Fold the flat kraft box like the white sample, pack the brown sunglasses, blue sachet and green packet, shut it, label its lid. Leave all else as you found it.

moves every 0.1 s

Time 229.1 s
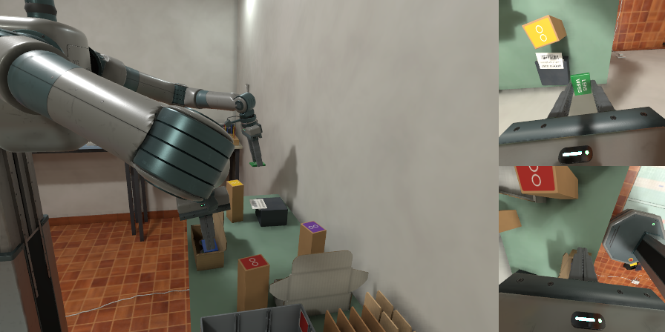C519 R476623435508598520405514473000e479531337 L509602563524597508469500595045e418535594

L460491444
L460498441
L460500440
L461501440e499509498
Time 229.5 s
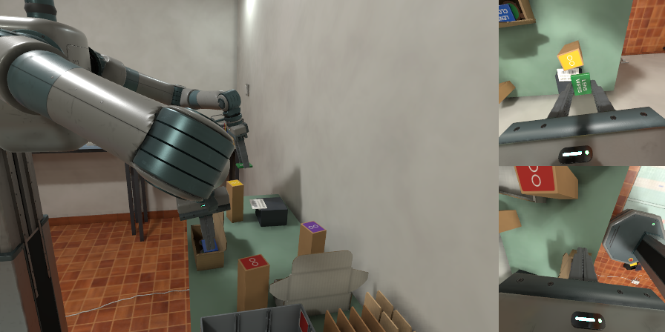C519 R476624435508598520405514473000e479531337 L495600545524597508470499595045e418537593

L460502440499501501500
L460502441
L460502441
L461501442500501501500
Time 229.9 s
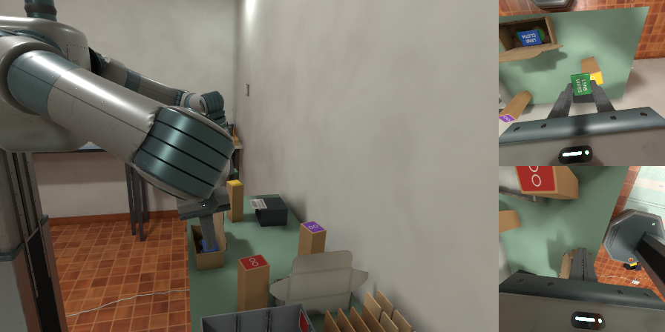C519 R476624435508598520405514473000e479531337 L481600525524597507470500595045e423542588

L461501442
L462502441500501501500e515514481
L463504441500501501500e520505481
L466509440e526497477
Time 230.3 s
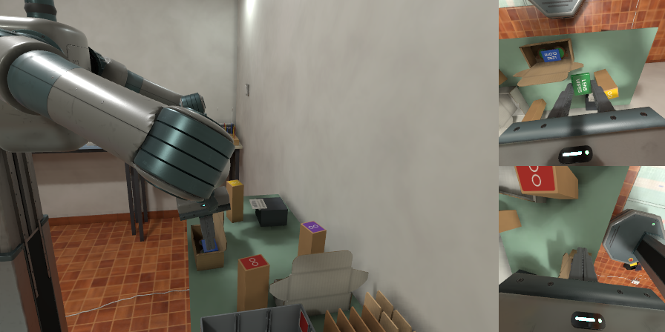C519 R476624435508598520405514473000e479531337 L468600506524597507471500596045e433548577

L470515440e530491474
L480527443e526496473
L491538449e515509475
L503549458e502522481
